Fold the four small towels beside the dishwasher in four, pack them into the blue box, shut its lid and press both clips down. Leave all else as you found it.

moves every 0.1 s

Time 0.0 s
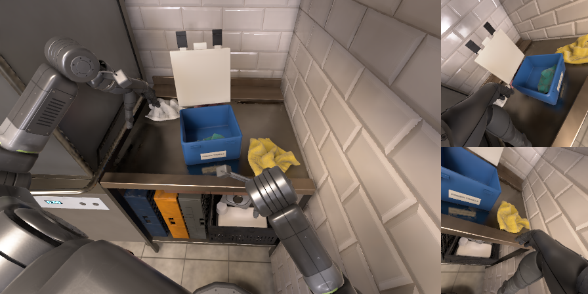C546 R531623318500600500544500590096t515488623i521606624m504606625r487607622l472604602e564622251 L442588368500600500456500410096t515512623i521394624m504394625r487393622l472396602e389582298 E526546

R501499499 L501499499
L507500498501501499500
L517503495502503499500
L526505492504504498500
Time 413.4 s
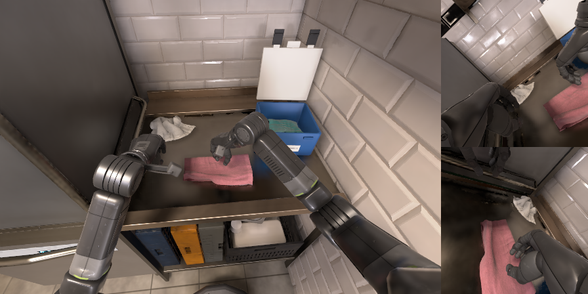C546 R503632361502600497431504573020t515529624i521564625m504565625r487565622l472567609e570611296 L455613349499592539501539408018t515470624i521437625m504437625r487437622l472434609e426628254 E494546

R521500494501514502500e517506488 L511511505494500499500e499496509
R522502493501514502500e517507487 L512514505494501499500e495495510
R522502493501514502500 L513516504494501499500e499497508
R522503492501514502500 L513517504494501498500e505499506
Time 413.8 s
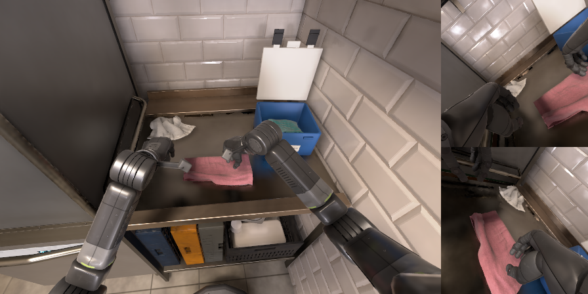C546 R512633358498600499449500586020t515529624i521564625m504565625r487565622l472567609e577614289 L460620351501595530501530405018t515470624i521437625m504437625r487437622l472434609e426627258 E494546

R522502491501514502500 L514517504494501498500e502497507
R521503491501515502500 L514517504494501498500e497495509
R521504492501515502500 L512517505494500498500e500496509
R519506492501513502500 L512519504495500498500e504499505
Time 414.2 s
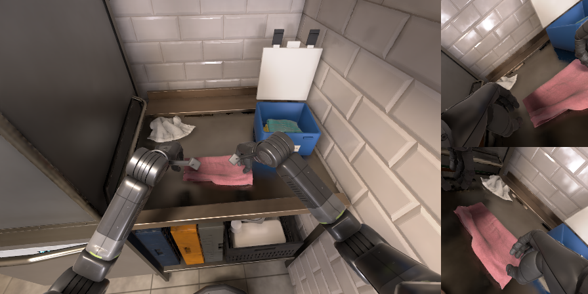C546 R522635355495600501469497595020t515529624i521564625m504565625r487565622l472567609e582618281 L466628353504598521501521402018t515470624i521437625m504437625r487437622l472434609e426625261 E494546

R515509492501511502500 L512520503496501499500e500498504
R512513493501509501500 L510523502e495498502
R508516495501507500500 L508525502499500500500e498501497
R505520495501504500500 L506527500e503504492
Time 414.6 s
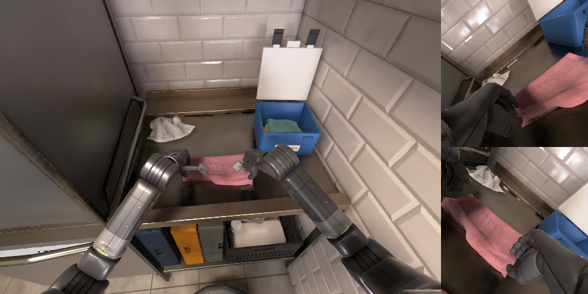C546 R526642353494600504482495598020t515529624i521564625m504565625r487565622l472567609e585621274 L470639354505598517501517401018t515470624i521437625m504437625r487437622l472434609e426625262 E494546

R503522496501502500500 L505527500e503505490
R501518498 L503521499
R499513499 L500514499
R499506499 L499506499
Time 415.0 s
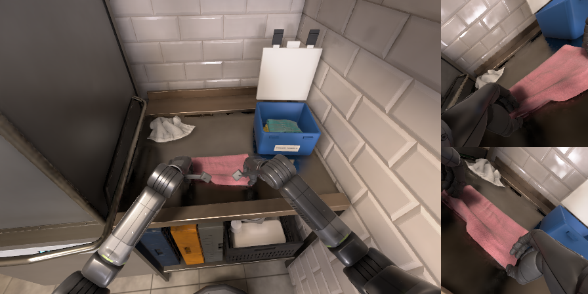C546 R527649353493600504483495598020t515529624i521563625m504564625r487565622l472567609e585623270 L471648354505598517501517401018t515470624i521437625m504437625r487437622l472434609e427627259 E494546

R500502499i500501500
R500501499
hold
Rm500500501
Ri500501501
L499500501
hold
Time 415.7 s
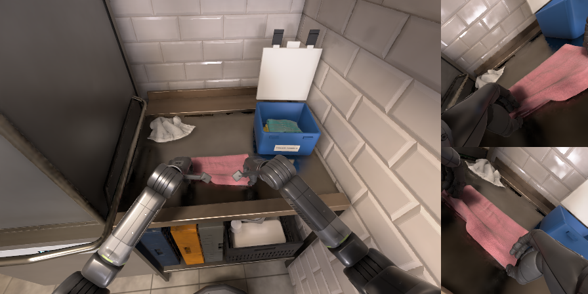C546 R527649353493600505483494598020t515530624i521564626m504564625r487565622l472567609e585623270 L471648354505598517501517402018t515470624i521437625m504437625r487437622l472434609e427627259 E494546

Lm500500501
L499500500
hold
Rt500499501
Rt500504500i500494500m500495500r500495500l500494500 Lt500495500i500505500m500506500r500506500l500505500
Rt500505500
Rt500506500i500493500m500495500r500495500l500494500 L500499500t500495500i500505500m500506500r500506500l500505500
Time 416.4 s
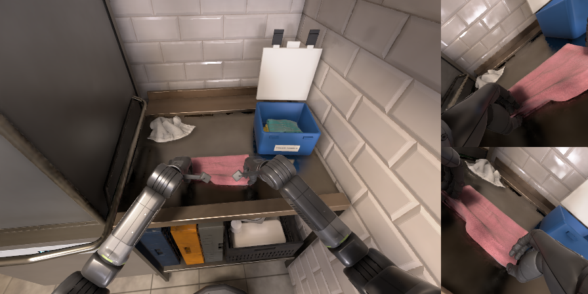C546 R527649353493600505483494598012t515533624i521559626m504560625r487560622l472562610e585623270 L471648355505598517501517402010t515466624i521440626m504442626r487442622l472438609e426627259 E494546

Rt500505500i500493500m500495500r500494500l500494500 Lt500495500i500506500m500506500r500506500l500505500
Rt500505500i500493500m500495500r500495500l500494500 Lt500495500i500506500m500506500r500506500l500505500
Rt500505500i500492499m500495500r500494500l500494500 Lt500495500i500507500m500507500r500506500l501505500
Rt500505500i500492498m500495500r500494500l500494500 Lt500494500i500507499m500507499r500506499l501506500
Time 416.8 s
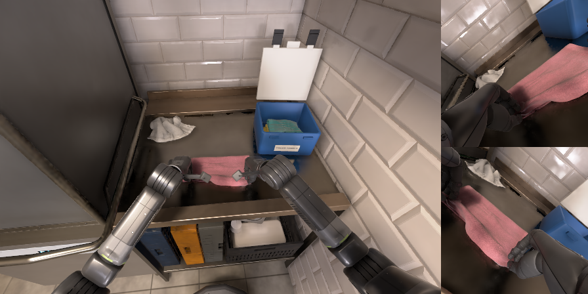C546 R527649353493600505483494598000t515538625i521552626m504554625r487554622l472555610e585623270 L471648355505598517501517402003t515464625i521445627m504446627r487448622l472444609e427627259 E494546

Rt500506500m500495500r500494500l500494500 Lt500492499i500508498m500508498r500506499l500505500
Rt500507500i500496499m500495500r500494500 Lt500493499i500505499m500504498l500506500
Rt500507499m500495500 Lt502480493i499511496m501508496r500502500
Ri500499500m500499500 Lt503467485i498518493m502512494
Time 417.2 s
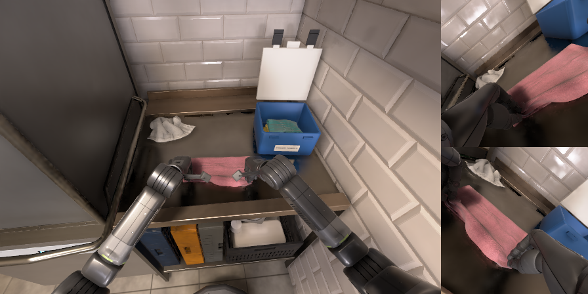C546 R527649353493600505483494598000t515540626i521550626m504550626r487548622l472550610e585623270 L471647355505598517501517402000t515463626i522448626m503448627r487453621l472451609e427627259 E494546

Rt501518493i499491497m500496498 Lt505459478i497522489m502514492
Rt503531486i498484493m501493496
Rt505539479i497479490m501490495 Lt505465481
Rt506535480 L499501500t506471483m502508496
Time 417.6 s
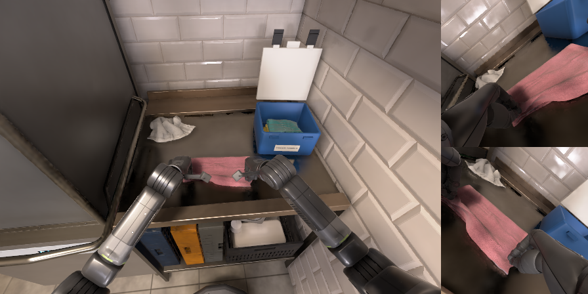C546 R527649353493600505483494598000t513547624i521550626m504549625r487547622l472550610e585623270 L471648355505598517501517402000t513452622i522450625m503454624r487453621l472451609e427627259 E494546

hold
hold
Rt506532482
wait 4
R500498501 L499497501
R499494502 L499494502499500500500
R499490504 L499491503498500499500
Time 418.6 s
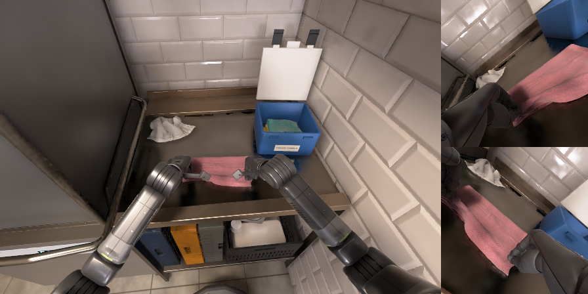C546 R527648353494600504483495598000t513548623i522550625m504549625r487547622l472550610e585623271 L471647355505599517501517401000t513452622i522450625m503454624r487453621l472451609e427626260 E494546

R499487505 L499489503498500499500i497520490
R500485505501499500500l500499500 L499488503498500500500
R499486505 L500488503498500500500
R500486505 L500488502498500500500
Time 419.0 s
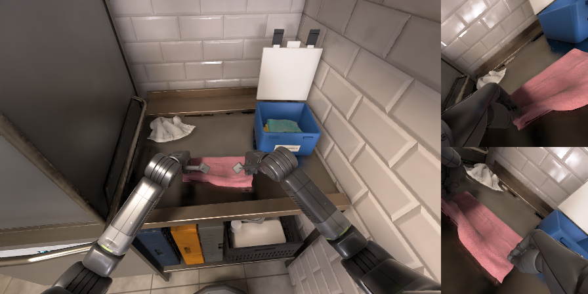C546 R527642355494600505482494598000t513548623i522550625m504549625r487547622l472549610e585622274 L471642356505599513501513401000t513452622i521450626m503454624r487453621l472451609e427625263 E494546

R500487505501500500500t502496501i499499500m500501500r500502500l500501500 L499489502498501500500
R499489503t502495501i499501500r500504500l500504500 L499491502498501500500e496494510
R499493502 L499494501t502500500i499503498m502497500r500496500l500498500e494494508
R500496501t501508497i499494498m500499499 Lt502502501i500502500m501497501l500496500e496496504
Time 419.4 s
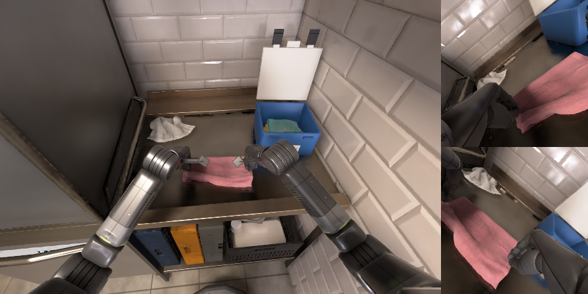C546 R527638357493600506482493598000t514544624i521552626m504550625r487550622l473552610e584621276 L470639357505599511500511401000t513452622i521449626m503454624r487453621l472451609e426622267 E494546

R500498499t502513495i499492497m500498499 Lt501501499
Rt501507497i500495498m500499499 Lt501496497i500507498m500499500
Rt501499499i500498499m499501500 Lt500502500i500503499m499498501
Rt501499499 Li500503499
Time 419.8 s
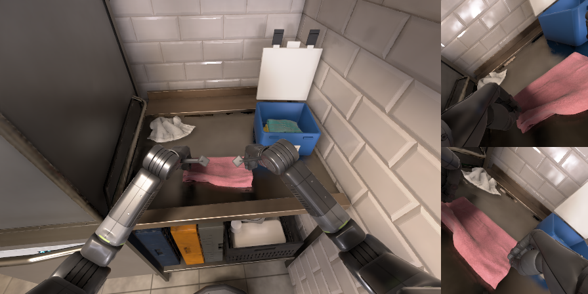C546 R527638357493600506482493598000t514545623i522552626m504550625r487551622l472553610e584621276 L470639357505599510500511401000t514454622i523448626m504452624r487449621l472447609e426622267 E494546

Rt500501499 Lt499502500
R499499499
Rm500499500 L500498499
R499499499
Lm500499500
hold
Rm501500500
R499499498t501500500i501500500m500501500r500501500l500502500 L499499499t500502500i501499500m500498500r500497501l500498500
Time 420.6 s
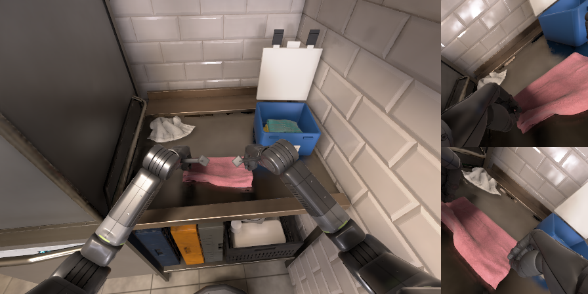C546 R527638357493600506482493598000t513544623i522552626m503550625r487551622l472553610e584621276 L470638357505599511500511401000t514456622i523449626m503450625r487449621l472447609e426622267 E494546

R499500496501501500500t501492501i501507501m499508501r500508500l499508500 L499500499499499500500t500513502i501489502m500487502r500487501l499492501
R499501494501502500500t500484501i500510500m500512501r500509500l499511500 L499500499498499500500t500526502i502477502m500480501r500476501l500481501
R499501493501503500500t500482500i500516501m501516500r500514500l500511500 L500500499498499500500t501527501i500472501m500474501r501481500l500477500
R499501492502504500500t500487500i499512500r500511500 L500501499498499500500i499482499m501483499r501489499l500485500
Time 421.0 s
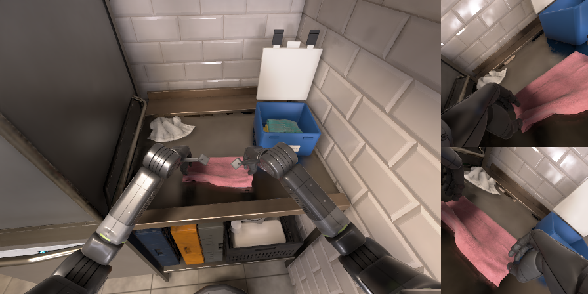C546 R526639356494600507485492598016t514531624i522561626m503562626r487560622l472563610e584622275 L470639357505600508501508400032t514477624i524429628m503431627r487429623l472430611e426622268 E494546

R498502491502504500500t501494500l501507500 L500501499498500500500t501508500i497492498r500492499l501491499
R498502491502503501500i499502499m500502500 L499501500498500500500l501494499
R498502491502503501500 L499501500497499500500
R499503492501504500500t500501500 L499501499497499500500i499500499
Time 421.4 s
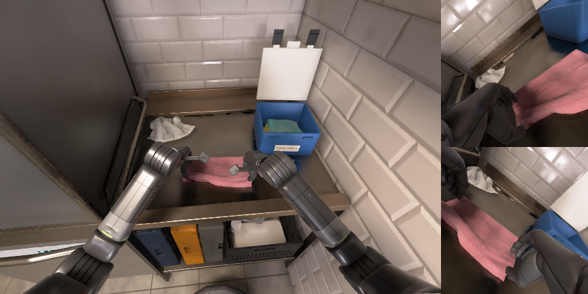C546 R526640352493599511490489599028t515525624i521568626m504568625r487568622l473570610e583624270 L470640357505600504502504400049t514486624i521421626m504422626r488422622l473420609e427621269 E494546

R499502492501504500500i500499500 L500501499498499500500t501499500e496496505
R499502492502504500500 L500501500498499500500e493495506
R499503493502504500500t500501501 L499501500498499500500e494495506
R499504494 L499503499498500500500e496497503
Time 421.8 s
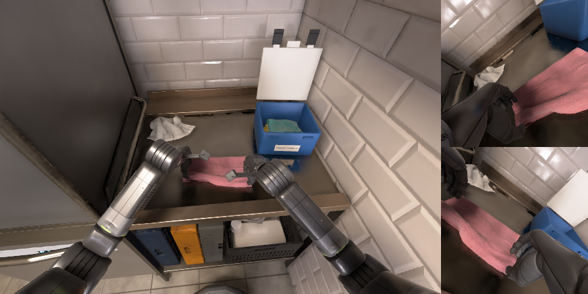C546 R525642349494599513496487599027t515526624i521567626m504568625r487568622l473570610e582626267 L470641357505600501504501400048t515485624i521421625m504422626r487421622l473419609e425619272 E494546

R499505495501501500500 L499504499e498499500
R499506497 L500505499
R500506498 L500506499
R500507498 L500507499
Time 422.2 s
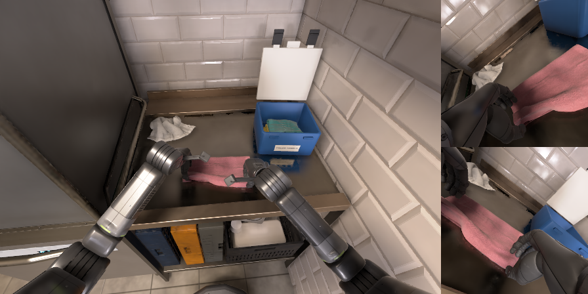C546 R525645348494599514497486599026t515526625i521567626m504568625r487568622l473570610e582627264 L470643357505600500503500400048t515485624i521421625m504422626r487421622l473419609e425620271 E494546

R500507498 L500507499
R500507498 L500507499
R500507498 L500507499
R500506498 L500506499
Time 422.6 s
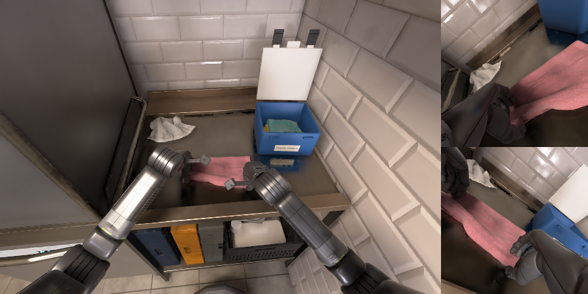C546 R525648348494599514497486599026t515526625i521567626m504568625r487568622l473570610e582627263 L470647357505600500503500400048t515485624i521421625m504422626r487421622l473419609e425620270 E494546

R500504499 L500504500
hold
R500501499m500499500 L500500499m500499499
hold
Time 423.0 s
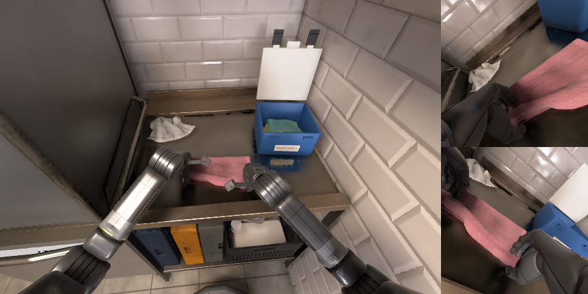C546 R525649348494599514497486599026t515527625i521567626m504568625r487568622l473570610e582627262 L470648357505600500503500400048t515485624i521421625m504422625r487421622l473419609e425621270 E494546

hold
Rt501499499i500500499 Lm501500500
hold
Ri499500499
L500500497
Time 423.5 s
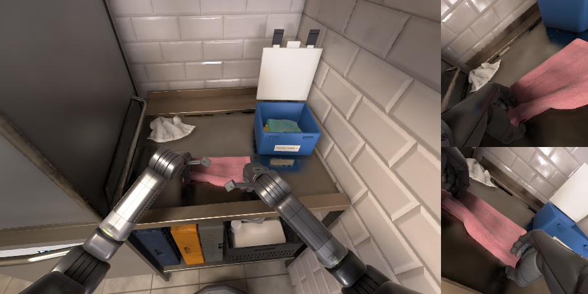C546 R525649347494599514497486599026t515526624i521567625m504567625r487568622l473570610e582627262 L470648357505600500503500400048t515485624i521421625m505422625r487421622l473419609e425621270 E494546

Rt500502500m500499500r500495500l500496500 L500499494m500499501
Rt501508499i500497500m500497499l500495500 L500499490
Rt501514497i500494499m500496499 L501500488
Rt501513497i500493499m500496499 L501500488m499501500
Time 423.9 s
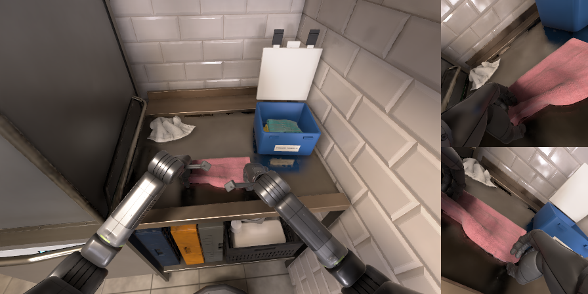C546 R525649347494599514497486599014t516536622i520564624m504564625r487563622l473565610e582627262 L471648353505600500503500400049t515485624i521421625m505421626r487421622l473419609e424622267 E494546

Rt500507498i500496499r500498500l500498499 L501500488
Rt500499501i500499500r500497500l500497500 L501500488
Rt499495502i500501501r500497500 L501500488
Rt499494502i500502501r500497500l500498500 L501500488i500501500
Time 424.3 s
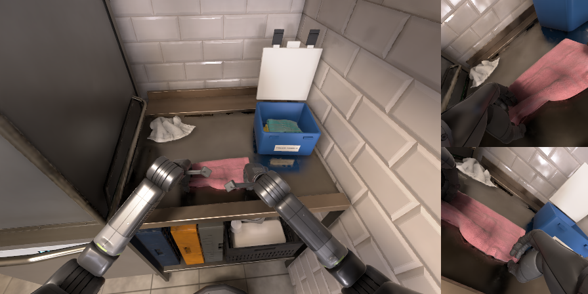C546 R525649347494599514497486599011t516537622i520562624m504563624r487560622l473562610e582627262 L471648348505600501503500400048t515485624i521421625m504421625r487421622l473419609e423623264 E494546

Rm500499501l500498500 L501501488
Rt500497501 L501500491
Rt500497501 L500500494
Rr500499500l500499500
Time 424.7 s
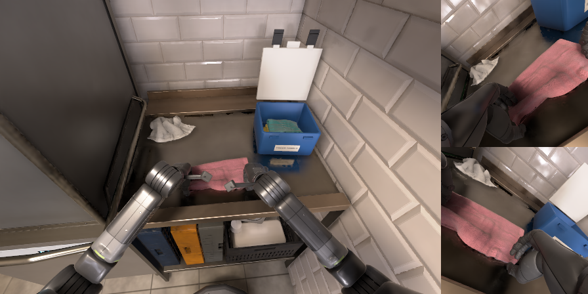C546 R525649347494599514497486599015t515533624i520563625m504562625r487559622l473561610e582627262 L471648345505600501503500400048t515485624i521422625m504421625r487421622l473419609e422624261 E494546

hold
Lm501501500
hold
Rt500499500
L500500503
L499500508i501500501
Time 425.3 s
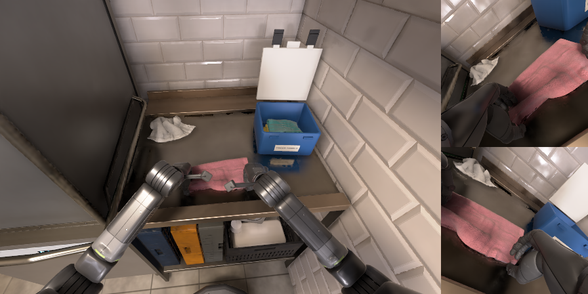C546 R525649347494599514497486599016t515531624i520563625m504562625r487558622l473560609e582627262 L471648346505600500503500400047t515485624i521422625m505423625r487421622l473419609e423624262 E494546

L498500513i501500501
L498500516m499498501
L498500517
L498500516
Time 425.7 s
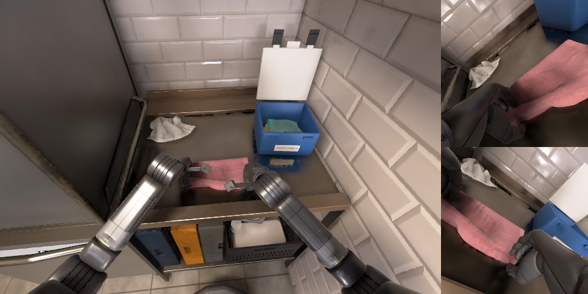C546 R525649347494599514497486599016t515531624i520563625m504562625r487558622l473560609e582627262 L470648352505600500503500400047t515485624i522423626m504423625r487421622l473419609e424623266 E494546

L498500516
L499500515m500498500
L499500512
L499501508i499499499m500498500
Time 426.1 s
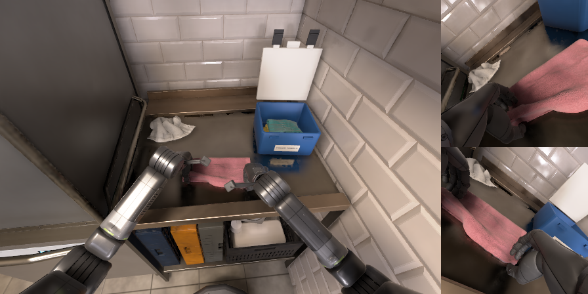C546 R525649347494599514497486599016t515531624i520563625m504562625r487558622l473560609e582627262 L470648358505600500503500400047t515485624i522423626m504422625r487421622l473419609e426621270 E494546

hold
Li499498499
Lm500498501
hold
Lt500497500i500502500m500501500r500503500l500503500
L499498500t500495500i500504500m500505500r500505500l500505500
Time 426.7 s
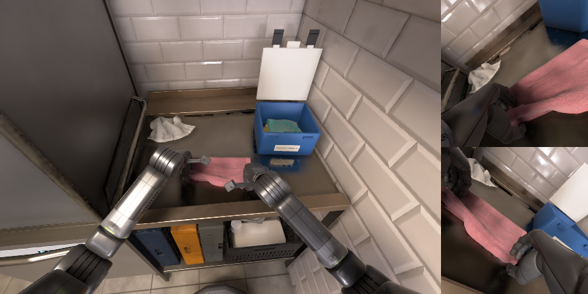C546 R525649347494599514497486599016t515531624i520563625m504562625r487558622l473560609e582627262 L470648359505600500503500400048t515484624i521422625m504422625r487422622l473419609e426620271 E494546

L499497500r500505500
L500497499t500496500i500504500m500505500r500505500l500505500
Lt500497500i500504500m500505500r500505500l500505500
Lt500497500m500505500r500505500l500505500
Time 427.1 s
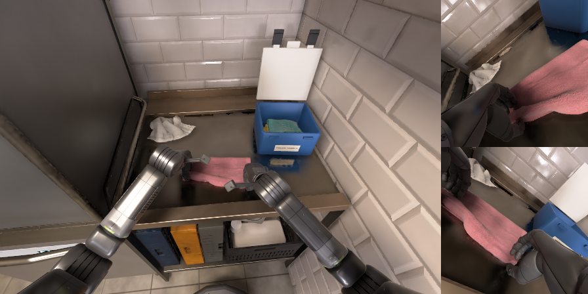C546 R525649347494599514497486599016t515531624i520563625m504562625r487558622l473560609e582627262 L470648359505600500503500400037t515479624i521427625m504428625r487428622l473426609e426620271 E494546

Lt500497500i500503500m500505500r500505500l500505500
Lt500497500i500503500m500505500r500505500l500505500
Lt499497500m500505500r500505500l500505500
Lt499497500i500503500m500505500r500505500l500505500
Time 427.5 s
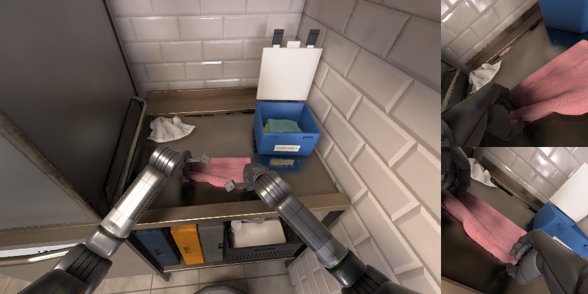C546 R525649347494599514497486599016t515531624i520563625m504562625r487558622l473560609e582627262 L470648359505600500503500400029t515476624i520430625m504434625r487434622l473432609e426620271 E494546

Lt500496500i501503500m500505500r500505500l500505500
Lt500496500m500505500r500505500l500505500
Lt500496500i500503501m500505500r500505500l500505500
Lt500496500i500503501m500505500r500505500l500505500
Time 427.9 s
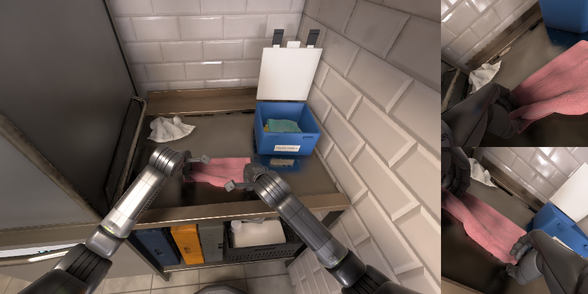C546 R525649347494599514497486599016t515531624i520563625m504562625r487558622l473560609e582627262 L470648359505600500503500400020t515472624i521433625m504439625r487441622l472438609e426620271 E494546

Lt500496500i500504500m500505500r500505500l500505500
Lt500496500i500506500m500505500r500505500l500505500
Lt500496500i500506500m500506500r500506500l500505500
Lt500495500i500505500m500506500r500506500l500505500
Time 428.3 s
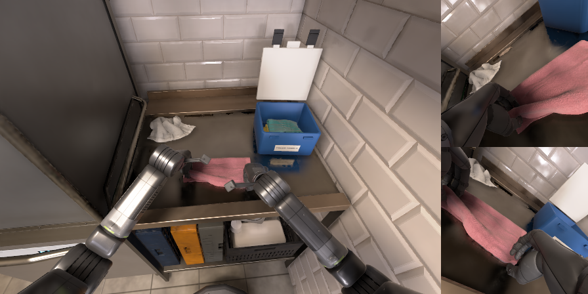C546 R525649347494599514497486599016t515531624i520563625m504562625r487558622l473560609e582627262 L470648359505600500503500400011t515468624i521439626m504445626r487447622l472444609e426620271 E494546

Lt500495500i500506500m500506500r500506500l500505500
Lt500495500i500506500m500506499l500505500
Lt500494500i500506500m500506499
Lt500492499i500507499
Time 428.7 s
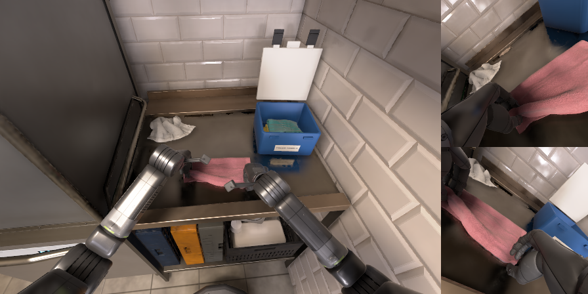C546 R525649347494599514497486599016t515531624i520563625m504562625r487558622l473560609e582627262 L470647359505600500503500400004t515467625i521445626m504449627r487453622l472450609e426620271 E494546

Lt500497499i500508498
Lt500494499
Lt501479493i499509496m501508496
Lt503465486i498515493m501511494
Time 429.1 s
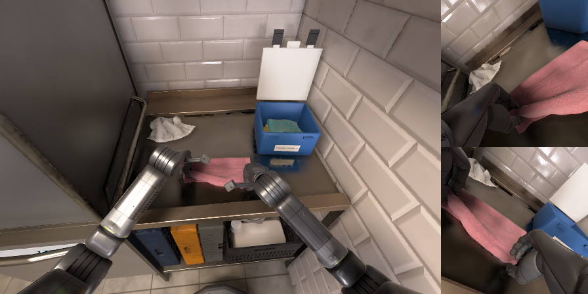C546 R525649347494599514497486599016t515531624i520563625m504562625r487558622l473560609e582627262 L470647359505600500503500400002t515467626i522448626m504450627r487453622l472451609e426620271 E494546

Lt505457479i497520490m502514492
Lt505459479
Li495519491
L499499499i496520490
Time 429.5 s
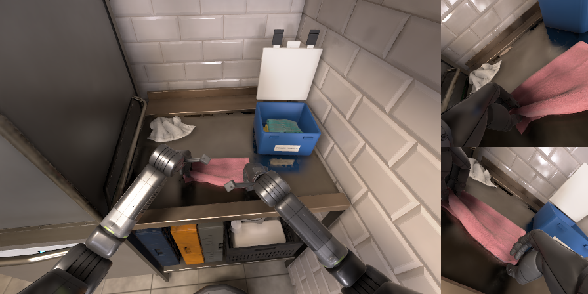C546 R525649347494599514497486599016t515531624i520563625m504562625r487558622l473560609e582627262 L470647359505600500503500400000t515464625i522448626m502451626r487453622l472451609e426620271 E494546

L499496499i497521490
L500492499t505460479i498522490
L500489499
L500487498e497496504
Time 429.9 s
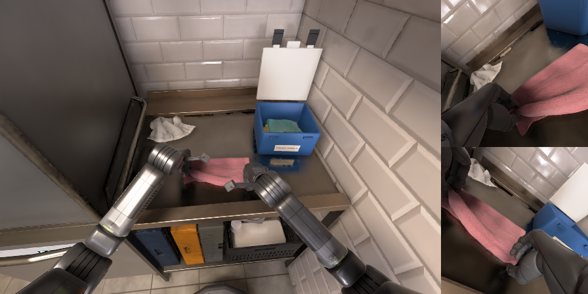C546 R525649347494599514497486599016t515531624i520563625m504562625r487558622l473560609e582627262 L470645359505600500503500400000t515464625i522448626m502452626r487453622l472451609e426620271 E494546

L500486498t505459479m503512493e496496505
L500488498
L500491498
L500494499i497523489
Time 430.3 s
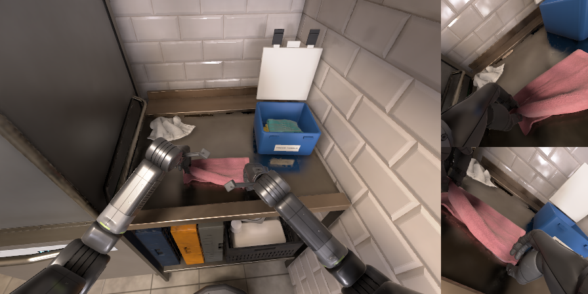C546 R525649347494599514497486599016t515531624i520563625m504562625r487558622l473560609e582627262 L470640358505600500503500400000t517463625i522447626m506450627r487453622l472451609e425618273 E494546

hold
hold
hold
L500498498497500500500
